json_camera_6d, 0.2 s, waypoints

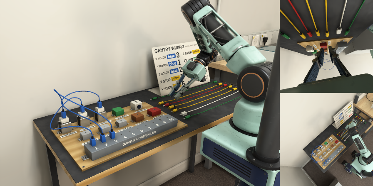R 168 4 1138, -63 75 -21, 67 39 -63, 21. Base. Camera 514, -1 -93 -37
{"arm": {"position": [0.168, 0.004, 1.138], "rotation": [0.389, 0.543, 0.744, 0.671, 0.387, -0.633], "gripper": 0.021}, "base": [0.000, 0.000, 0.000]}

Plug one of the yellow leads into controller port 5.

{"arm": {"position": [0.185, 0.029, 1.154], "rotation": [0.490, 0.586, 0.646, 0.595, 0.317, -0.739], "gripper": 0.021}, "base": [0.000, 0.000, 0.000]}
